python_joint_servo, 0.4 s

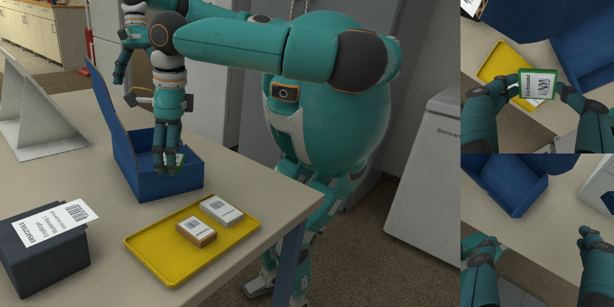R joints 103 81 -64 104 -70 83 -87, 502 -221 193, 5 27 -96, 72 -68 -15, 126, tips 0 -76 146, 12 74 147, -12 74 147. L joints 108 60 -74 87 -84 92 -72, 563 190 139, 1 1 -100, -55 -84 -1, 56, tips 0 37 145, 12 -36 147, -12 -36 147. Torso joints 416. Base. Camera 767 733 443, -48 -76 -45, -86 50 7
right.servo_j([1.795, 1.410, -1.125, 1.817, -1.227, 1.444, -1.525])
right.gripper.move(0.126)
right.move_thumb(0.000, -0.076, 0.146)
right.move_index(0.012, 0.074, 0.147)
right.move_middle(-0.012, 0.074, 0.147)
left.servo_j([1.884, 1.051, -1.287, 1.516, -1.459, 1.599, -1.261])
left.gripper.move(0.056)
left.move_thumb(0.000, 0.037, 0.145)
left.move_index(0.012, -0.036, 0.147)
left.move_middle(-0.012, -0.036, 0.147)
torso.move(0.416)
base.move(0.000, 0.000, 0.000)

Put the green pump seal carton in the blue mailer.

right.move_thumb(0.000, -0.075, 0.146)
right.move_index(0.012, 0.074, 0.146)
right.move_middle(-0.012, 0.074, 0.146)
left.servo_j([1.851, 1.120, -1.246, 1.714, -1.455, 1.606, -1.666])
left.gripper.move(0.041)
left.move_thumb(0.000, 0.031, 0.144)
left.move_index(0.012, -0.032, 0.146)
left.move_middle(-0.012, -0.031, 0.146)
